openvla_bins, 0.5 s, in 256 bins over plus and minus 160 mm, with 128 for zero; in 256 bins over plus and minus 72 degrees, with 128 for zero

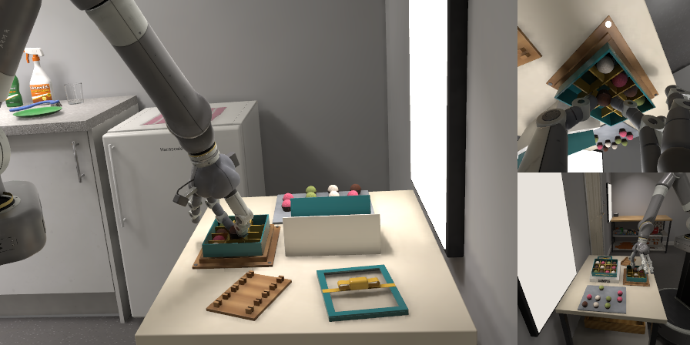R -53 114 1242, 30 80 52, -65 -23 73, 22, tips 0 -23 176, 30 109 169, 0 22 178, -30 109 169. Base. Camera 515, -9 -96 -28

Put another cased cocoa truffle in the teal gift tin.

129 128 125 128 128 128 33 128 124 129 128 128 128 128 132 130 128 128 128 128 128 128
